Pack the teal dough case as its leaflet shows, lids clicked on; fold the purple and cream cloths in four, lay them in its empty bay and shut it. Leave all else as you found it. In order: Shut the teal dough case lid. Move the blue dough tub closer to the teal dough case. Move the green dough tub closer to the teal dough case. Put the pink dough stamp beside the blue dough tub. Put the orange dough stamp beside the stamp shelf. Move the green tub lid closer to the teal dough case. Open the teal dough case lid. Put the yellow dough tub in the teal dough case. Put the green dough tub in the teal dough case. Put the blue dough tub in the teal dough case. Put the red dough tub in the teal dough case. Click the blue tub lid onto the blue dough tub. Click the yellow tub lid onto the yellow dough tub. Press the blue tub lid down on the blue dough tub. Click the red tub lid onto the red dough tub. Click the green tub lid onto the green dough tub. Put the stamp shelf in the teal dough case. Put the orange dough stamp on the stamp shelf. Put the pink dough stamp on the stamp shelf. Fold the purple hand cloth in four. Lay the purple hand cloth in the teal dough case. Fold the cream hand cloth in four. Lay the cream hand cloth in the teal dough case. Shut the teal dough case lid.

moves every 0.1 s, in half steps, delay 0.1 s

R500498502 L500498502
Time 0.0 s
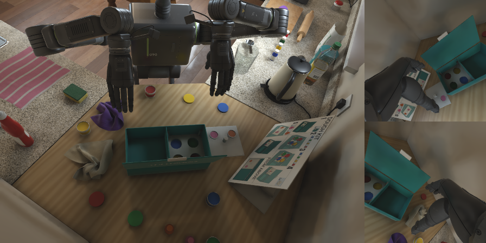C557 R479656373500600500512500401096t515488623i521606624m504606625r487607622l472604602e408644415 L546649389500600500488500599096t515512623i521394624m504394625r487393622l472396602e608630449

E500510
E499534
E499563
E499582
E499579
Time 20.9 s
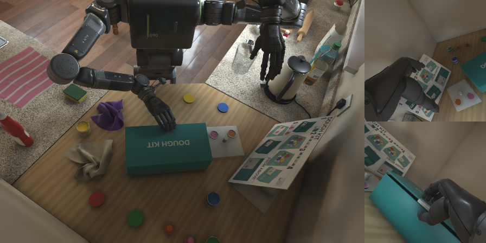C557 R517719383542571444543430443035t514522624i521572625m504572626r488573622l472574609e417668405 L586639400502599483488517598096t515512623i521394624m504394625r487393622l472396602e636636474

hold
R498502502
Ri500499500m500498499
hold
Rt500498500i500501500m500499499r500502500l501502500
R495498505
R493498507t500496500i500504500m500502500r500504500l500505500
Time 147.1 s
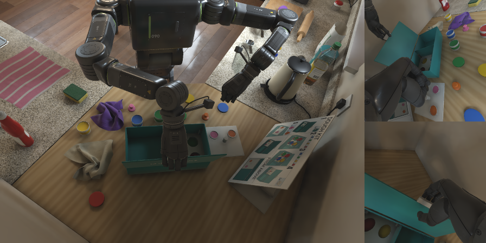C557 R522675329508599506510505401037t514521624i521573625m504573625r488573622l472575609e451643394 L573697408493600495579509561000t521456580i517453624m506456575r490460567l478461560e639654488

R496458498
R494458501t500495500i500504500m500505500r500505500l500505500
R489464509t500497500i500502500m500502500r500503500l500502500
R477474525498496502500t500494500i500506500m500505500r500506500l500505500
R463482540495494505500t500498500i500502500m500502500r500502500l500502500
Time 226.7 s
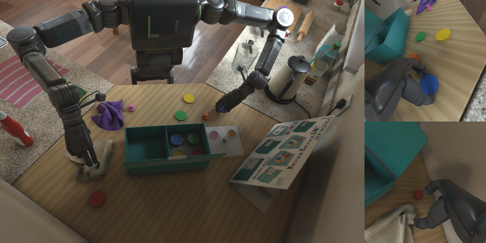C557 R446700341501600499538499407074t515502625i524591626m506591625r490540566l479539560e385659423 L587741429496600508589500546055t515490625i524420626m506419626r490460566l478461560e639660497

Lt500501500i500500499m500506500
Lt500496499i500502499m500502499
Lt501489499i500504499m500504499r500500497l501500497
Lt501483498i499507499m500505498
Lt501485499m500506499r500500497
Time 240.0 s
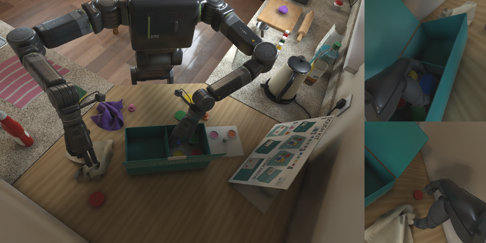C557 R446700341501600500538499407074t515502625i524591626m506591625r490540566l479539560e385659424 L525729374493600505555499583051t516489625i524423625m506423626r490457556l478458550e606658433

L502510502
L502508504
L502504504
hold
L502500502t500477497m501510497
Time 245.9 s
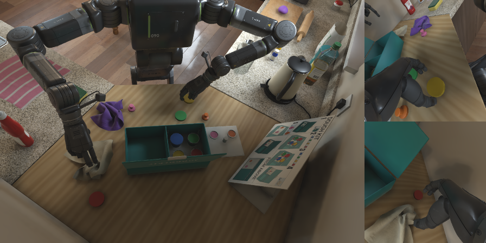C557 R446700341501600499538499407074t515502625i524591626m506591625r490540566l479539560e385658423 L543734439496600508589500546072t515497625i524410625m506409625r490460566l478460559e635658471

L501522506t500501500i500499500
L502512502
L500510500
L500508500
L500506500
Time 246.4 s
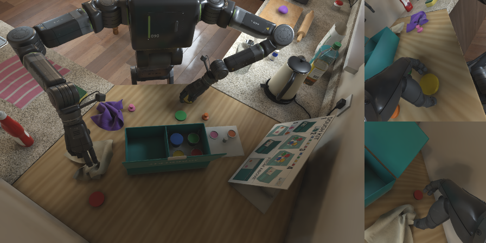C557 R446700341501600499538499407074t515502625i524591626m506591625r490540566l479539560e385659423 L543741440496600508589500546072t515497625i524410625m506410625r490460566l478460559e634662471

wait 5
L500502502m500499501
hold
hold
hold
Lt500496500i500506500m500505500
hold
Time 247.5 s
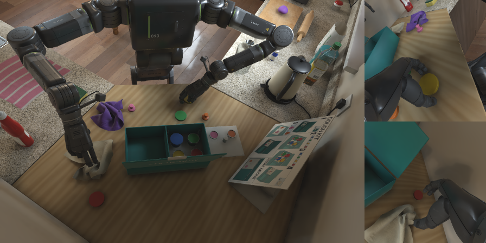C557 R446700341501600499538499407074t515502625i524591626m506591625r490540566l479539560e385659423 L543742440495600508589501546072t515497625i524410625m506411625r490460566l478460559e634663471

Li500505500
Lt500497500i500505500m500505500
Lt500497500i500505500m500505500
Lt500496500i500505500m500505500
Li500505500m500505500
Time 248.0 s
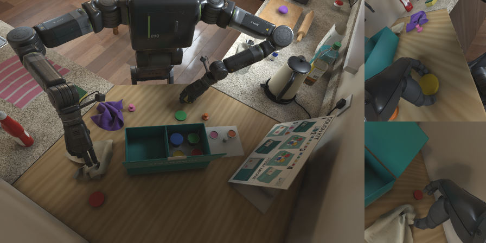C557 R446700341501600499538499407074t515502625i524591626m506591625r490540566l479539560e385659423 L543742440495600508589501546060t515492625i524419625m506415625r490460566l478460559e634663471

Lt500496500i500505500m500505500
Lt500501500i500499500
Li500499500m500505501
hold
Lm500505500
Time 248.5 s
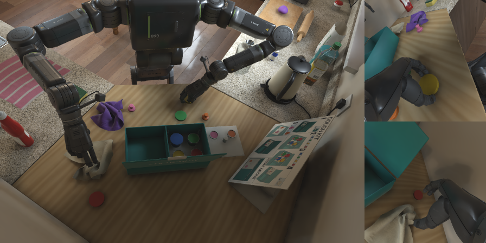C557 R446700341501600499538499407074t515502625i524591626m506591625r490540566l479539560e385659423 L543742440495600508589501546056t515491625i524420625m506419625r490460566l478460559e634663471

Lm500505500
Lm500505500
Lt500496500i500502500m500501500
Lt500490499i500505499m500504499r500499498l501500498
Lt501484498i499507499m500506498r500500497
Lt501486499m500507499r500500497l501500497
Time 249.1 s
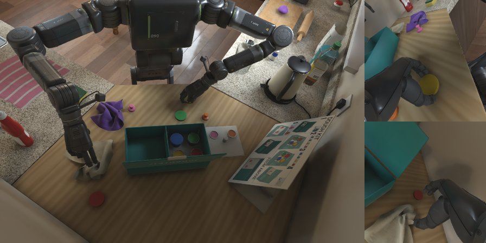C557 R446700341501600499538499407074t515502625i524591626m506591625r490540566l479539560e385659423 L543742440495600508589501546054t515490625i524422625m506421625r490460566l478460559e634663471

Lt501485499i499508500m500510499r500500497
Lr500500497l500500498
Lr500500497l500500498
Lr500500497l500499498
hold
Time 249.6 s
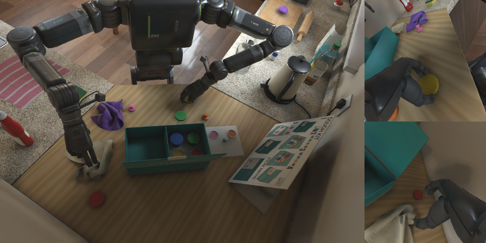C557 R446700341501600499538499407074t515502625i524591626m506591625r490540566l479539560e385659423 L543742440495600508589501546052t515489624i524422626m507422625r490460561l479460555e634663471

L504500502r500499497l500499498
L504492502
L502482502
L500466500r499499499l500499498
L498454496
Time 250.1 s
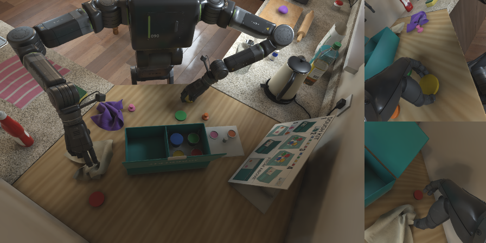C557 R446700341501600499538499407074t515502625i524591626m506591625r490540566l479539560e385659423 L543740440496600508589500546052t515489624i524423626m507423626r490459557l478459552e634662471

L498448484500492500500
L495446473500482500500m499508498r500499499
L493444457500472500500
L493444445500466500500
L490444436500462500500
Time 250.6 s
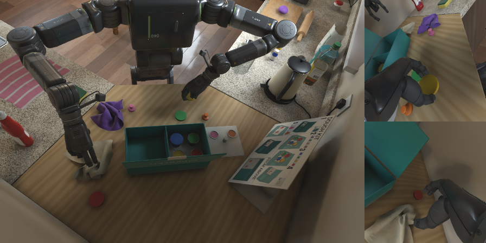C557 R446700341501600499538499407074t515502625i524591626m506591625r490540566l479539560e385659423 L542728434495600508582500557052t515489624i524423626m506423626r490458556l478458551e635657471

L490444434500460500500e484480462
L488448434498460500500e481480455
L490454434498460500500e479480455
L487462438500460500500
L489468440500460500500
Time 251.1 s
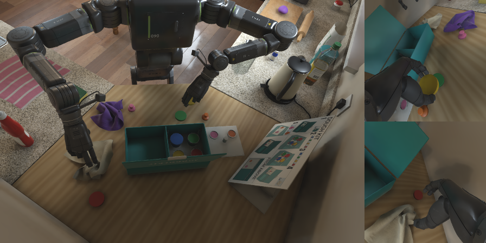C557 R446700341501600499538499407074t515502625i524591626m506591625r490540566l479539560e385659423 L539716418493600506560500580052t515489624i524423626m506423626r490458556l478458551e631653462

L487476442500462500500
L489480442498462500500
L487480442498462500500
L487480440500460500500
L487480440500460500500e460488449
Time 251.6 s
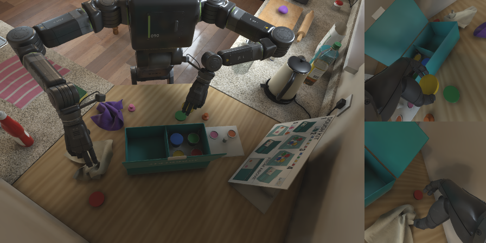C557 R446700341501600500538499407074t515502625i524591626m506591625r490540566l479539560e385658423 L536711403492600503532500595052t515489624i524423626m506423626r490458556l478458551e624652451

L487482442500462500500
L489482442498462500500t500484499i500507499r500499500
L489482440498462500500
L491486440498462500500
L491490442500462500500
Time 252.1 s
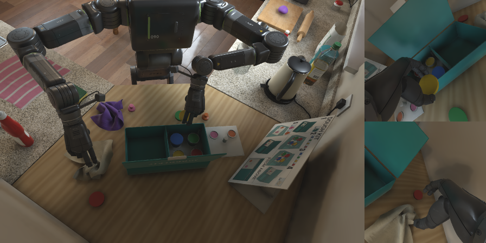C557 R445700341501600499538499407074t515502625i524591626m506591625r490540566l479539560e385659423 L533707388491600500501500600052t515490625i524423626m506423626r490457556l478458551e614650439

L492492449500460500500
L493496457500460500500e452492464
L495496461498462500500
L497496459498462500500
L499500460500462500500
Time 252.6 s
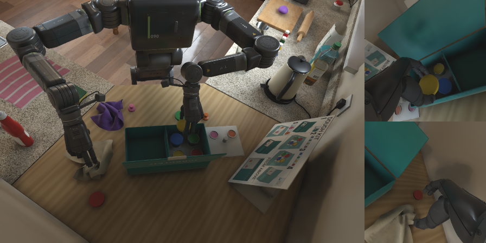C557 R445700341501600499538499407074t515502625i524591626m506591625r490540566l479539560e385659423 L531706376492600498469500595052t515490625i524423626m506423626r490457556l478458551e603649430

L499502460500460500500
L497502459500460500500
L497502459500460500500
L497502459500462500500
L499502462500462500500
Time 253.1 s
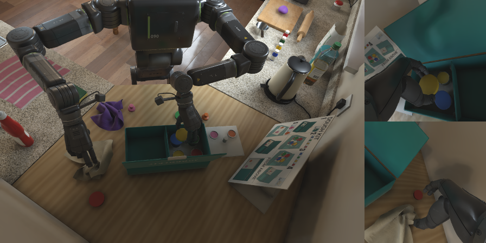C557 R445700341501600500538499407074t515502625i524591626m506591625r490540566l479539560e385659424 L530707366493600496441499580052t515490625i524423626m506423626r490457556l478458551e591651424

L499502462498462500500e442500479
L498504464498462498500
L498512468498466498500
L497524473500474500500
L500540482500484500500
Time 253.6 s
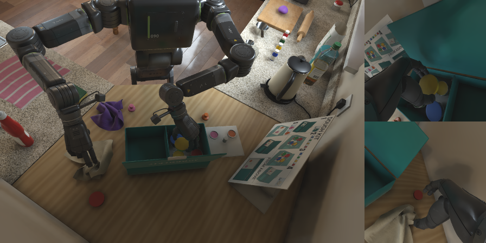C557 R445700341501600499538499407074t515502625i524591626m506591625r490540566l479539560e385659424 L529709356495600493420500559052t515490625i524423626m506423626r490457556l478458551e578652419

L503548492
L502548500
L502538502
L502532504
L502528502
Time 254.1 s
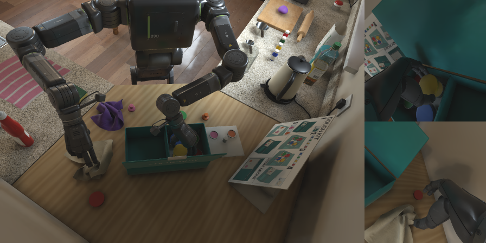C557 R446700341501600500538499407074t515502625i524591626m506591625r490540566l479539560e385659424 L529719354496600493417500555052t515490625i524423626m506423626r490457556l478458551e574658418

L502528502
L502528502
L502522502
L502516502
L502508504
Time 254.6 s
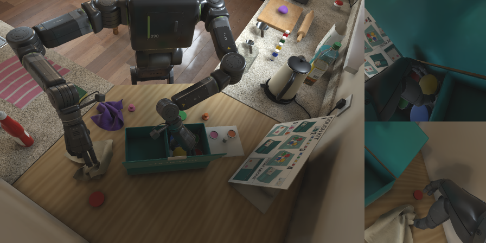C557 R445700341501600499538499407074t515502625i524591626m506591625r490540566l479539560e385659424 L529726354496600493417500555052t515490625i524423626m506423626r490457556l478458551e573662418

hold
Li498507499m501508498
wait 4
L502496502
hold
L504496502
hold
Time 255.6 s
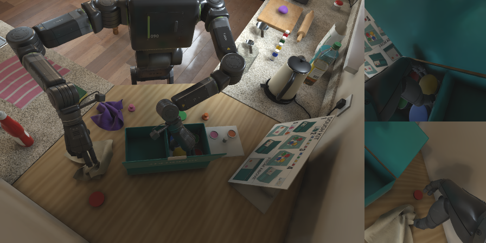C557 R445700341501600500538499407074t515502625i524591626m506591625r490540566l479539560e385659424 L529727354496600493417500556052t515490625i523423626m507423626r490457556l478458551e573663418

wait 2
L500502502
L498504504e494498499
L498504504e494498499
Le496496500
hold
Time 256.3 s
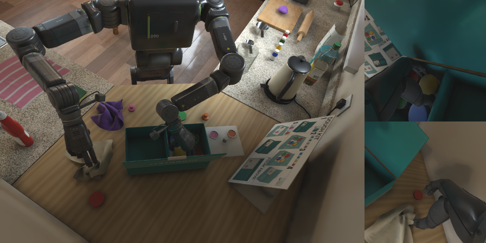C557 R445700341501600500538499407074t515502625i524591626m506591625r490540566l479539560e385659424 L529727354495600493417500556052t515490625i523423626m507423626r490457556l478458551e573663418

Lt502484499i500507499
hold
L502500502
L502504502
L502506502
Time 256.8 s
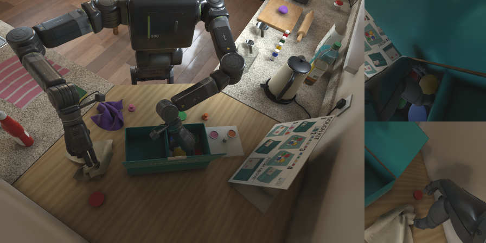C557 R446700341501600499538499407074t515502625i524591626m506591625r490540566l479539560e385659424 L529728354495600493417500556052t516490625i524423626m507423626r490457556l478458551e573663418

L502508502
L502508502
L502508504
L502506504
hold
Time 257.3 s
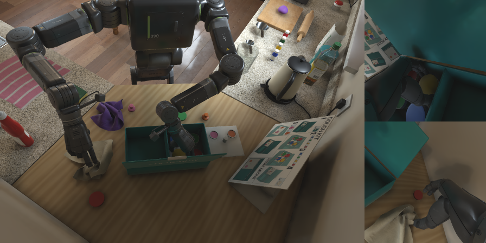C557 R445700341501600499538499407074t515502625i524591626m506591625r490540566l479539560e385659424 L529729354495600493417500556052t516490625i524423626m507423625r490457556l478458551e572664418

hold
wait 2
L502500502t500484498m499508498
L502502502
L502504502
hold
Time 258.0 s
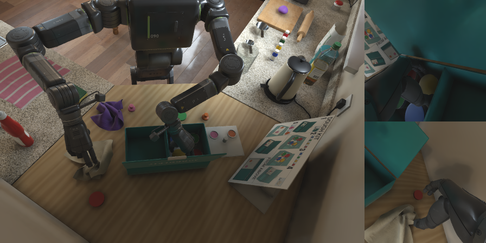C557 R446700341501600499538499407074t515502625i524591626m506591625r490540566l479539560e385659424 L529730354496600493417500556052t516490625i524423626m506423625r490457556l478458551e572665418

hold
Lt500479497i499509498m500509497l500500501
Lt501466493i498515497m500516495r500500501
Lt503456487i498520495m500520493
Lt503456487i498520495r499500500
Lt503455487i498522495m499522493r500500499
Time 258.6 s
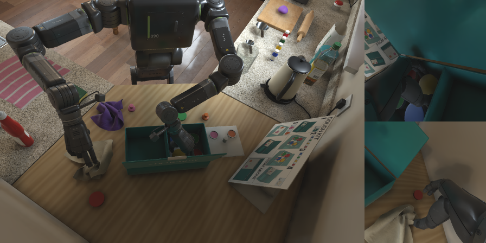C557 R445700341501600499538499407074t515502625i524591626m506591625r490540566l479539560e385659423 L529731354496600493417500556050t515489624i524424625m506423625r490457557l478458551e572665418

L502502502l501500499
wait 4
L502504504
L502506504
L502508504
hold
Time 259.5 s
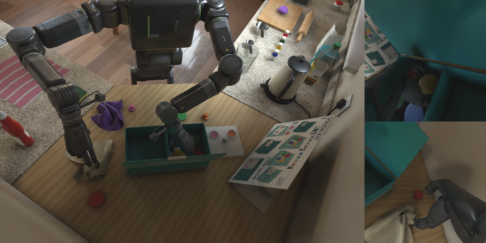C557 R445700341501600499538499407074t515502625i524591626m506591625r490540566l479539560e385659423 L529731354496600493417500556050t514489625i524424625m506424625r490457556l478458551e572665418

L502508502
hold
hold
L502508504
L502510504
L502512504t505455486
hold
L502512504
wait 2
L502514502
L502516502
L502518504
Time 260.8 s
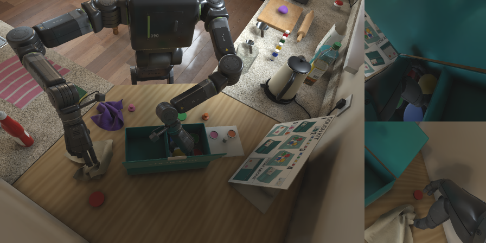C557 R445700341501600499538499407074t515502625i524591626m506591625r490540566l479539560e385659423 L529731354496600493417500555049t514488624i524424625m506424625r490457556l478458551e572666419

L502520504
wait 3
L504520502
hold
L504522502
L504524502
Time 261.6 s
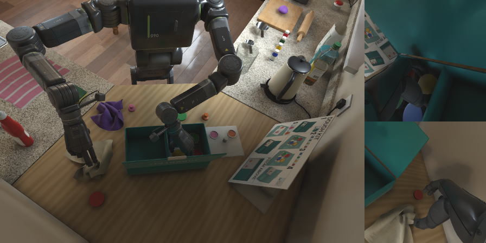C557 R445700342501600499538499407074t515502625i524591626m506591625r490540566l479539560e385659423 L529732354495600492417501555049t514488624i524424625m506424624r490457556l478458551e572666419

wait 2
L502518502t504461490i498518496m500518495
L502514502t503466492i498516497m500516496
L502508502t503469494i498514498m500514497
L502504504t503471495i498513498m500513497
L502500504t502473495i499512498
L502496504t502474496m500512497
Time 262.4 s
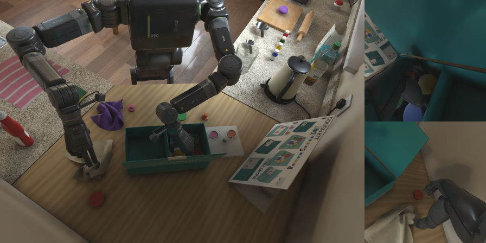C557 R445700341501600499538499407074t515502625i524591626m506591625r490540566l479539560e385659423 L529732354496600493417500556050t514489624i524424625m506424625r490457556l478458551e572666419

L502490502t502475496i499511498
L502486502
L502482502t502477497i498510498m500511497
L502482504
hold
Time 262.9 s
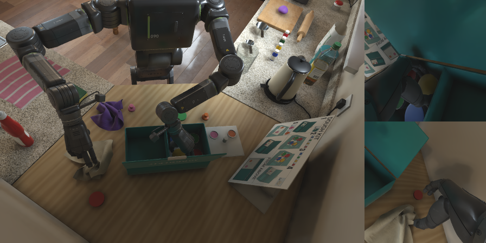C557 R445700341501600500538499407074t515502625i524591626m506591625r490540566l479539560e385659424 L529730354496600493417500556051t515489624i524424625m506424625r490457556l478458551e572665419

hold
hold
L502500502
L502504502
L502506502
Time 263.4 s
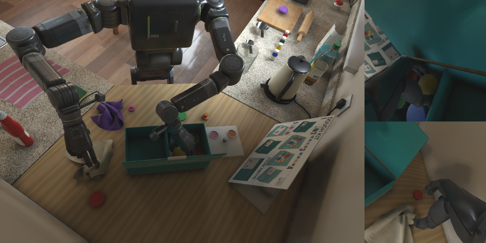C557 R445700341501600499538499407074t515502625i524591626m506591625r490540566l479539560e385659424 L529729354496600493417500556051t515490624i524424625m506424625r490457556l478458551e573664419

L502506502
L502506504e496498500
L502506504
hold
L502500502
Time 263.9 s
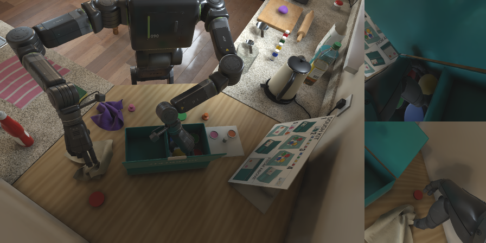C557 R446700341501600499538499407074t515502625i524591626m506591625r490540566l479539560e385658424 L529731354496600493417500555051t515489624i524424625m506424625r490457556l478458551e572665418

Lt500477497i499510499
hold
hold
hold
L499496506t500488499i500505499m500506499
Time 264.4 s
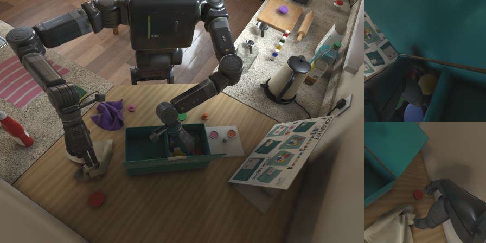C557 R446700341501600500538499407074t515502625i524591626m506591625r490540566l479539560e385658424 L529731354496600493417500556051t514489624i524424625m506424625r490457556l478458551e572665418

L497496506t501500500i499500500m500501500
L497496506t500501500i500499500m500499500
Lt500501500i500499500m500499500
Lt500502500i500498500m500498500
Lt500503500i500498500m500498500
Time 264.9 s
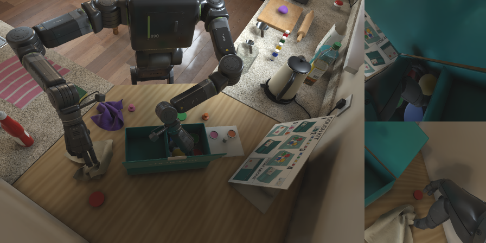C557 R446700341501600500538499407074t515502625i524591626m506591625r490540566l479539560e385658424 L528731355496600493417500555055t515492624i524422626m506421625r490457556l478458551e572665418

Lt500504500i500492500m500493500r500501502l500501503
Lt500501500m500495500r500502506
Lt500498500i500496500l501502506
Lr500501503l500501503
Li500501500r500500502
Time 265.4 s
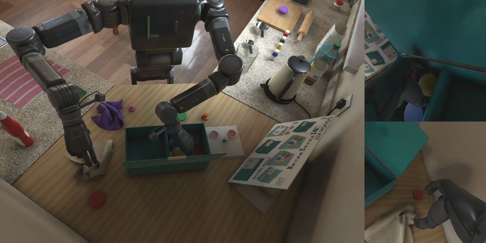C557 R445700341501600499538499407074t515502625i524591626m506591625r490540566l479539560e385658424 L528731355495600493417500556064t515493624i524414626m506415625r490459562l479460555e572665418

Lr500500502l500500502
Lt500499500
L502494502r500500502
L502490502r500500502l500500502
L502484502
L502480504r500500501
L502478504l501501501
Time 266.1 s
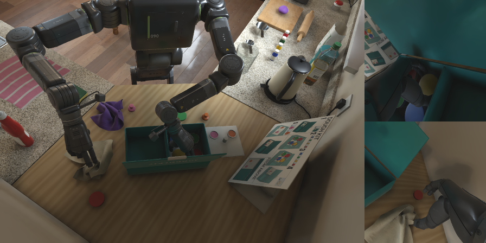C557 R445700341501600500538499407074t515502625i524591626m506591625r490540566l479539560e385658424 L528730355495600493417500556062t515492624i524415626m506415625r490459565l478460559e572664418

L502476502
L502478502
L502480502
L502488502
hold
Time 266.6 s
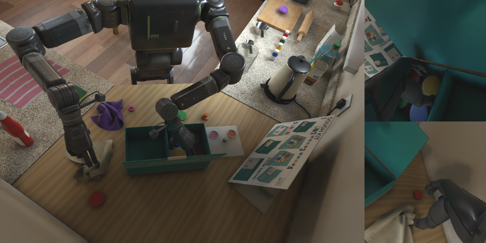C557 R445700341501600500538499407074t515502625i524591626m506591625r490540566l479539560e385658424 L528725355495600493417500556062t515492624i524415626m506415625r490459566l479461560e573662418

L502496502
hold
hold
L502488504m500499500
L501474506t500501500i500499500m500498500
L501456508
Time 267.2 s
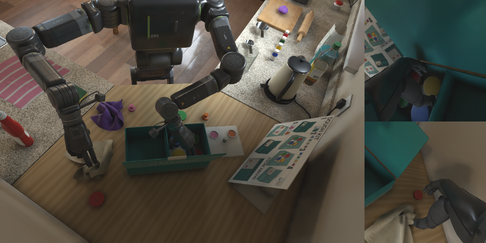C557 R445700341501600500538499407074t515502625i524591626m506591625r490540566l479539560e385659424 L528724355496600493417500556062t515492624i524415626m506415625r490459566l479461560e573662418

L501446510500502502500e508470499
L501454512500510502500e516468502
L500468514500522500500
L500480516500532500500
L502488514500536500500
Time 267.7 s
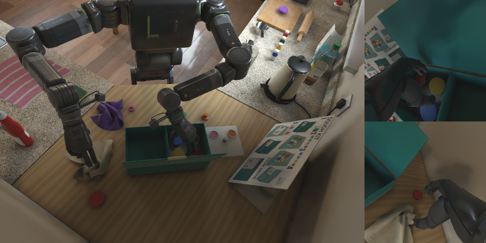C557 R445700341501600499538499407074t515502625i524591626m506591625r490540566l479539560e385658424 L528714357495600493422500563064t515492624i524414626m506414625r490459566l479461560e576656419

L502492516500536500500
L500492516500538500500
L500494518500538500500
L500494516500538502500t500501500
L500494516500536502500
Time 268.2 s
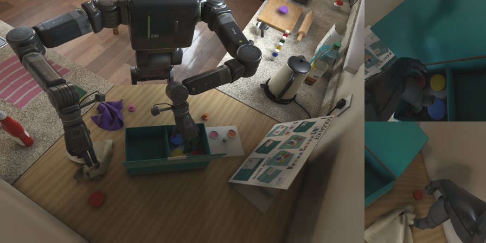C557 R446700341501600500538499407074t515502625i524591626m506591625r490540566l479539560e385658424 L528713361493600496445500583064t515492624i524414626m506414625r490459566l479461560e586654421

L500492516500536502500e535492514
L500494518500538500500e532490516
L500494518500538500500e532490516
L500496518500538500500
L500492516500538500500
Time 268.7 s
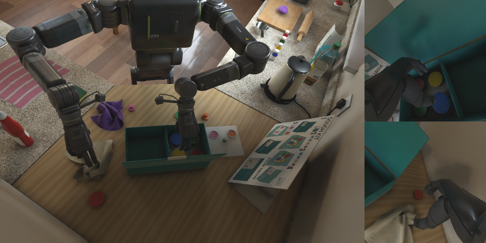C557 R445700341501600500538499407074t515502625i524591626m506591625r490540566l479539560e385659424 L527712364492600498472499596064t515493624i524414626m506414625r490459566l479461560e594652425

L500494516500538502500
L500494516500538502500i500499500m500499500
L502494518500536502500
L502494518500538500500
Re500502500 L500494518500538500500e522492515
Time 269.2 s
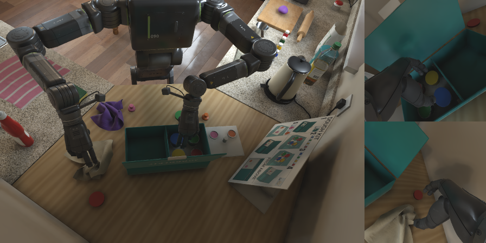C557 R446700341501600499538499407074t515502625i524591626m506591625r490540566l479539560e385659424 L527711368491600501503499600065t515493624i524413626m506413625r490459566l479461560e601652429

L500494516500538500500
L500492516500536502500
L500494516500536502500
L500494516500538500500
L500496516500538500500
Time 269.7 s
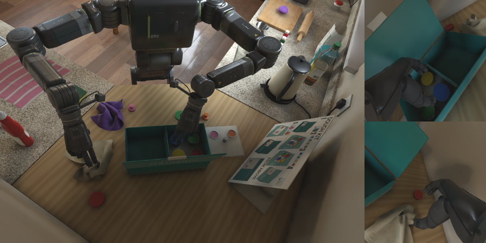C557 R445700341501600499538499407074t515502625i524591626m506591625r490540566l479539560e385659424 L526710371491600504533499594065t515493624i524413626m506413625r490459566l479461560e606651433

L500498514500536500500
L500504514500534502500
L501514512500522500500e504506502
L501526510e502508500
L501528506500502500500
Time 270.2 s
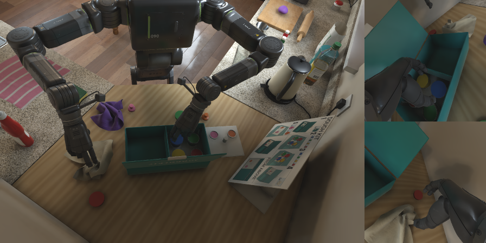C557 R446700341501600499538499407074t515502625i524591626m506591625r490540566l479539560e385659424 L526712374493600506555499583065t515493624i524413626m506413625r490459566l479461560e609653435

L502522504
L502510502
hold
hold
hold
